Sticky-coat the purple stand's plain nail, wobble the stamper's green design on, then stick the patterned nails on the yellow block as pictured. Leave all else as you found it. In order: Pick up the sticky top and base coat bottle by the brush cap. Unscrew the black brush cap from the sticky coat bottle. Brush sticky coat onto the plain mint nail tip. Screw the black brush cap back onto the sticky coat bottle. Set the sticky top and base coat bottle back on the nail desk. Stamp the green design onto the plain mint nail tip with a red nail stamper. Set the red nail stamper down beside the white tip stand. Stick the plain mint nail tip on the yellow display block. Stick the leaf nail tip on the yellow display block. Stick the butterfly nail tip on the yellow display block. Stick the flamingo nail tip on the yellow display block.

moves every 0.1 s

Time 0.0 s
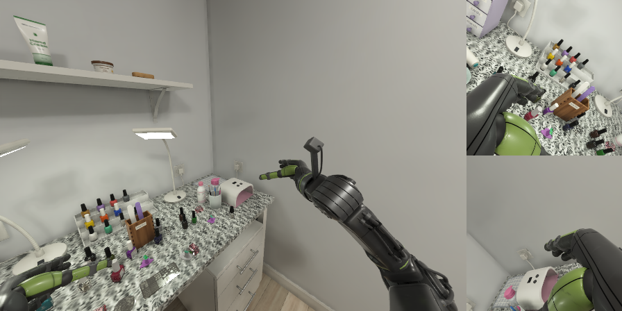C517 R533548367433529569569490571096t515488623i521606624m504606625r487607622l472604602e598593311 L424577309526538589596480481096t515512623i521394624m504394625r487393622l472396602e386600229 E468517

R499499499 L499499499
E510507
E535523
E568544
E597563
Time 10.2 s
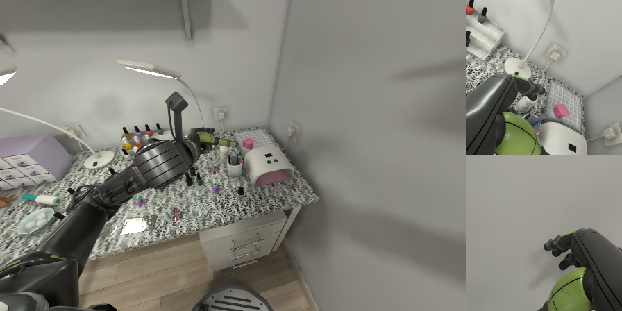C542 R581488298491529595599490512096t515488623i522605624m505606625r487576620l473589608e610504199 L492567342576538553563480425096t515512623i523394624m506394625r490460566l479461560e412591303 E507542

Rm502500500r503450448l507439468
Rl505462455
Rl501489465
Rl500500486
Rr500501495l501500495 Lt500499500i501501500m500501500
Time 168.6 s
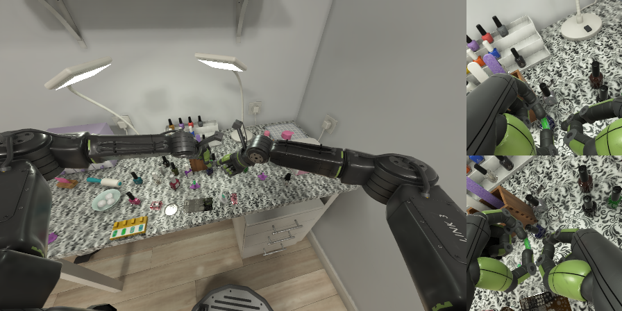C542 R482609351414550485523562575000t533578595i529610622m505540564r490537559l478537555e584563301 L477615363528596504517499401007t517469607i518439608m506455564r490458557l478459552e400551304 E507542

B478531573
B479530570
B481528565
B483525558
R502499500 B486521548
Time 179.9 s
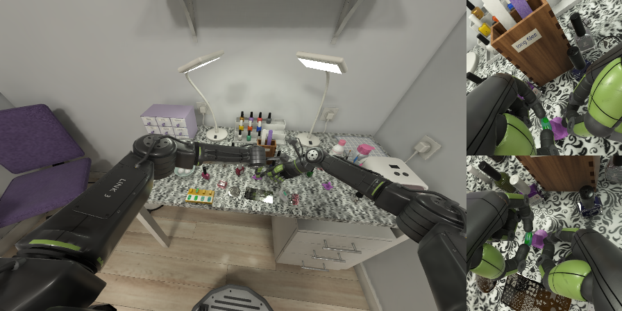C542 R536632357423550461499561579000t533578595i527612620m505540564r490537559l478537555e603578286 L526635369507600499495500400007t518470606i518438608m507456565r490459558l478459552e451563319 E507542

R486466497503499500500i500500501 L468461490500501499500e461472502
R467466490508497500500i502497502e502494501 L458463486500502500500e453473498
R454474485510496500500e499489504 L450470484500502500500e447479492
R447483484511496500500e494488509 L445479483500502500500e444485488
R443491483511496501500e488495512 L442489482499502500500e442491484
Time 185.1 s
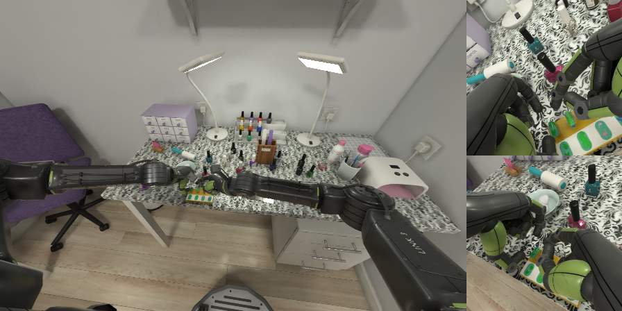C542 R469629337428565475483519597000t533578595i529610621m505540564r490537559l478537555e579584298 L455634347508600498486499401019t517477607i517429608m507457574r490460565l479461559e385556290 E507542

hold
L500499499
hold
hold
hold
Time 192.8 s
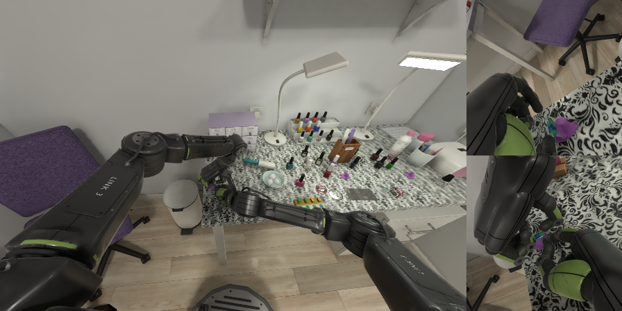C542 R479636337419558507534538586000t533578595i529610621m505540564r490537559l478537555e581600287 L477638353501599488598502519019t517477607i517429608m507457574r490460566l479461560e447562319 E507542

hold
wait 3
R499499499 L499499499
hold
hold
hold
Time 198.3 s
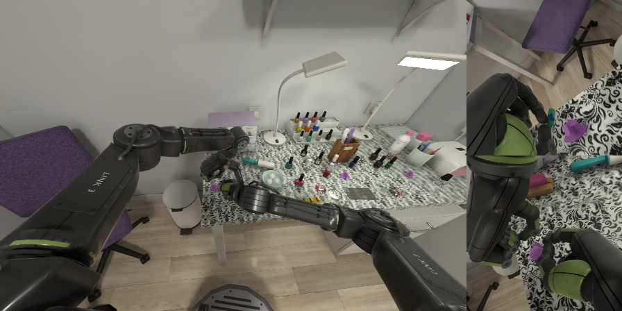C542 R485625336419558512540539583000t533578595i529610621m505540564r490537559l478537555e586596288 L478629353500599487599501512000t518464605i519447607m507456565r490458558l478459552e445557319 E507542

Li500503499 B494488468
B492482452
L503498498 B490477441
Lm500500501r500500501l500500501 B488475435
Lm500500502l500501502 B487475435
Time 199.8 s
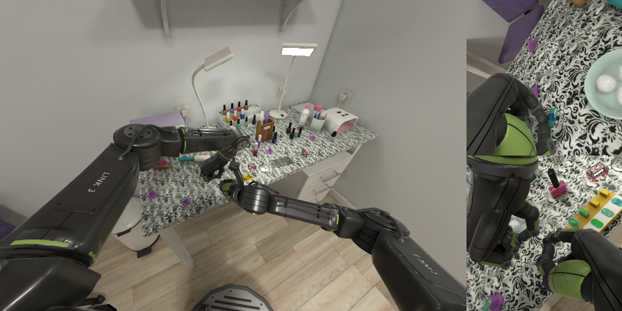C542 R484625337419557512540539583000t533578595i529610621m505540564r490537559l478537555e586596288 L477629353500599487599502512000t518462605i519448607m507456568r490459560l479460555e445558319 E507542

hold
hold
R518488509497494502500 L507489513502512499500
R537477519495489505500 L515480527505524498500
R549477524495487506500 L520476532506529497500
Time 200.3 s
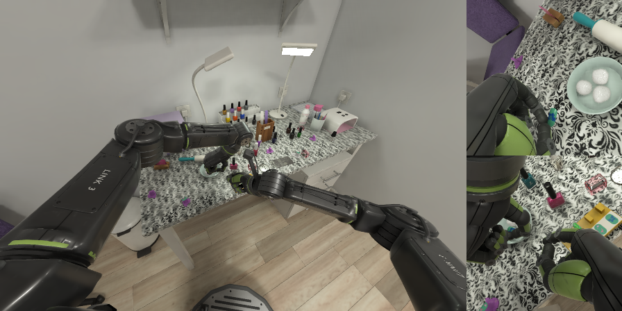C542 R495619342416554500529545585000t533578595i529610621m505540564r490537559l478537555e594590287 L482624361500600491599499488000t518462605i519448607m507456568r490459560l479460555e448554319 E507542

R551486524494486506500 L520478530505529497500
R551492526494487506500 L522480529506529497500
R549497526494488506500 L526483527506529497500i500502499e511487499
R549501526495487506500 L534489523506529497500t500498499i500503499m500500499r500499499l500500499
R548504524495486506500 L540495519506528497500t500497499m500500498r500499498
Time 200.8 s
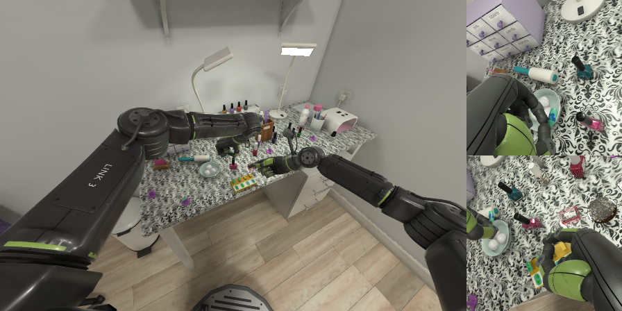C542 R523617356413543474503555583000t533578595i529610621m505540564r490537559l478537555e606581283 L497616376502600500578498438000t518462605i519449607m507456567r490459560l479460554e453548319 E507542

R541512520494486507500 L545508508506527497500i501503498l500499498
R530518515495487506500 L545520496505524497500i501503498m500499498r500499498
R507518504498492504500 L536534479503517498500t501497499e512514498
R489515494 L523542468502509498500
R488508493 L511539474501504499500
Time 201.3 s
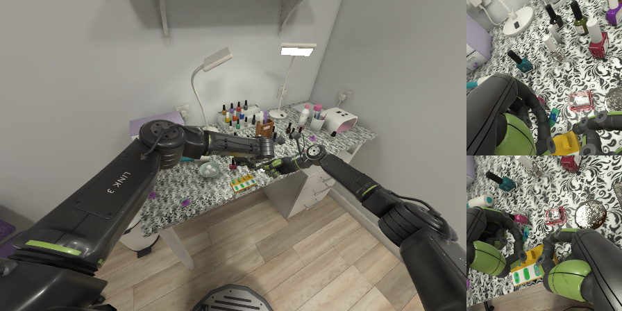C542 R530625359415534459485560579000t533578595i529610621m505540564r490537559l478537555e598586286 L516630371506600504554500416000t518461605i520449607m507455565r490457558l478459553e460554318 E507542

L504531486t500499500i500502500m500501501r499501501
R499499499 L501517495m500501502l500501501
L500506498r500501502l500501502
Lt500498500i500502499
Lt500498499m499500501
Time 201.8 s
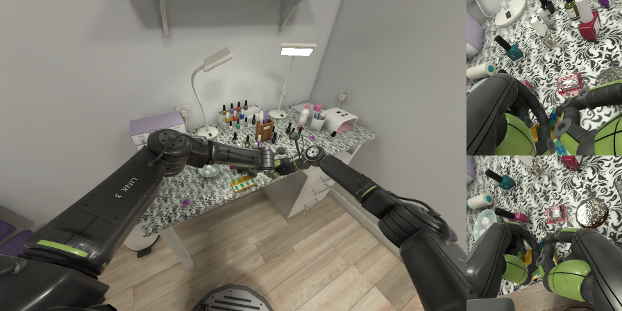C542 R530626358415534459486560579000t533578595i529610621m505540564r490537559l478537555e598587286 L517639367506600504553500415000t518461606i520450608m507456567r490459560l478460554e462560318 E507542

hold
hold
Lm500500501
hold
R498499499 L498498500
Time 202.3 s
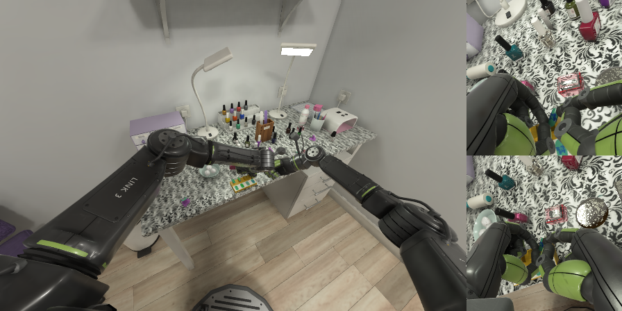C542 R530626359415534459486560579000t533578595i529610621m505540564r490537559l478537555e598587286 L517639367506600504553500415000t517461606i519449608m506456568r490459560l478460554e462560318 E507542

hold
R498499499
L499499499
hold
R500498500
R506496502
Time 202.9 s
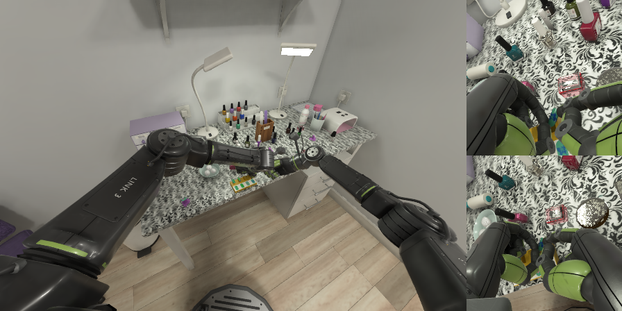C542 R530626359415534459486560579000t533578595i529610621m505540564r490537559l478537555e598587286 L517639367506600504553500415000t517461606i519449608m506456568r490459560l478460554e461560318 E507542

R511493505
R514492506
R513492506
R508494503
hold
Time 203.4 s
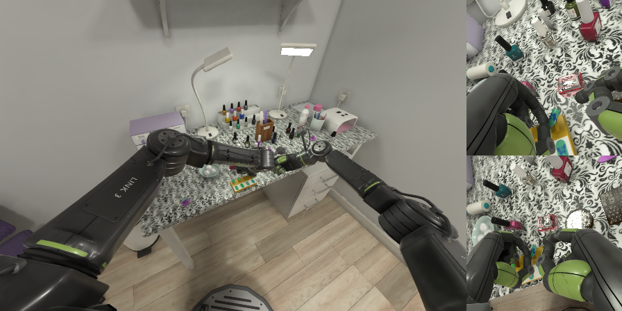C542 R536623362415534459486560579000t533578595i529610621m505540564r490537559l478537555e598585287 L517639367506600504553500415000t517461606i519449608m506456568r490459560l478460554e461560318 E507542

hold
R499499499
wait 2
L499480499
L499463499e494478502
L499472499e496482500
L499491499
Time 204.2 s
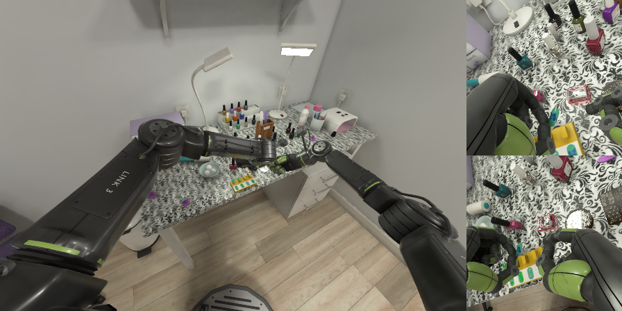C542 R536623362415534459486560579000t533578595i529610621m505540564r490537559l478537555e598585287 L517629368506600504553501416000t517461606i519449608m506456568r490459560l478460554e460554318 E507542

hold
hold
hold
hold
B503497500
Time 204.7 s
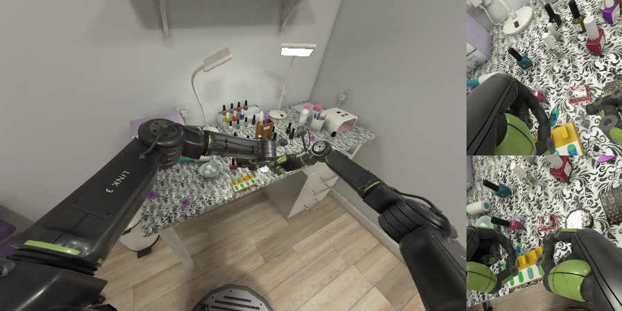C542 R536623362415534459486560579000t533578595i529610621m505540564r490537559l478537555e598585287 L517629368506600504553500415000t517461606i519449608m506456568r490459560l478460554e460554318 E507542

B512489500
B523478500
R503501503499500500500 L503501502500500500500 B532469499
B537465499
B536466499
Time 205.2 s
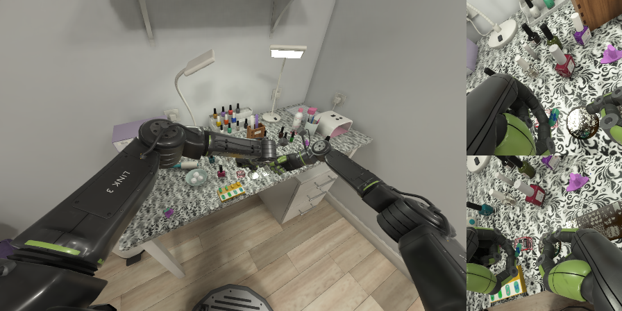C542 R536624362415534459486560579000t533578595i529610621m505540564r490537559l478537555e594585286 L517629368506600504553500415000t517461606i519449608m506456568r490459560l478460554e457554316 E507542

B529472499
B518482500
B507494500
hold
hold
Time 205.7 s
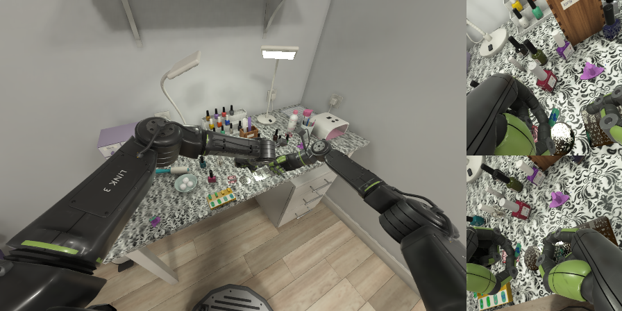C542 R535623361416534459486560579000t533578595i529610621m505540564r490537559l478537555e597584287 L516629367506600505553501415000t517461606i519449608m506456568r490459560l478460554e458553318 E507542

hold
hold
hold
hold
R498498498
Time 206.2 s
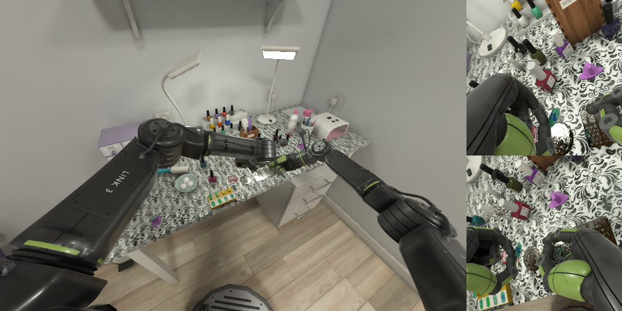C542 R536623362415534459486560579000t533578595i529610621m505540564r490537559l478537555e597585287 L517629367506600504553500415000t517461606i519449608m506456568r490459560l478460554e459554318 E507542

hold
hold
R485503486503503499500 L497476498501510500500
R471507471507505498500 L495453496501520501500
R465508463510508497500 L492443494501524501500e466462499
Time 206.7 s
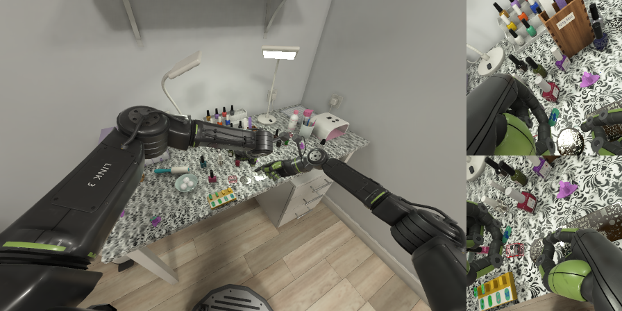C542 R530625356415538464490556582000t533578595i529610621m505540564r490537559l478537555e603587282 L516619367506600504540501409000t517461606i519449608m506456568r490459560l478460554e453547318 E507542

R464508463513511495500 L491445493501525501500e466465496
R467507465515511496500e519494483 L492451495501524501500e468472494
R473504471513509498500 L493466496501520501500
R478502477511508498500 L495478497501517500500
R480503480511508497500e494531482 L495481497501516500500
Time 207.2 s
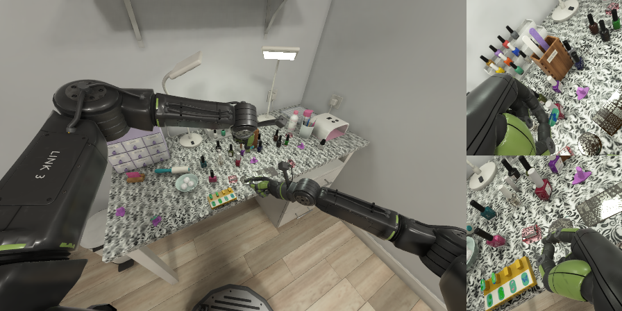C542 R514630340414550493511533594000t533578595i529610621m505540564r490537559l478537555e611589273 L512597364506600503497503400000t517461606i519449608m506456568r490459560l478460554e437534316 E507542

R481503481513510497500e486547473 L493482496501518501500
R482503481515512496500e477555465 L492483494501522501500
R483503483518514495500e470556461 L491485493501525501500
R485503485519515495500e465551459 L490489493501527501500
R486504487519515495500e461544459 L490494493501529501500
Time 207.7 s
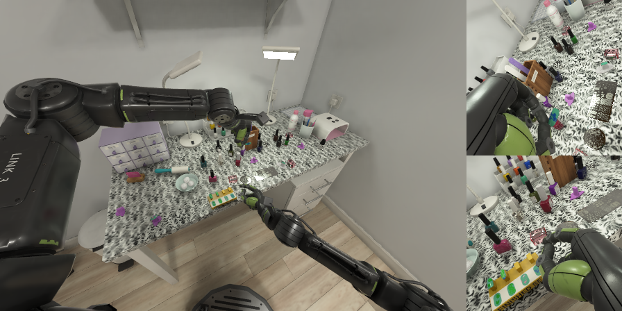C542 R506633332419554525533506594000t533578595i529610621m505540564r490537559l478537555e599616254 L509590362504600502458504409000t517461606i519449608m506456568r490459560l478460554e424532313 E507542

R484506491518515495500e457536462 L490497493501530501500
R482510496515512496500 L490500492501530501500
R481513504508506497500 L490503492502529501500
R483512508 L490509493502530501500
R491506505501500500500 L491514493502530501500
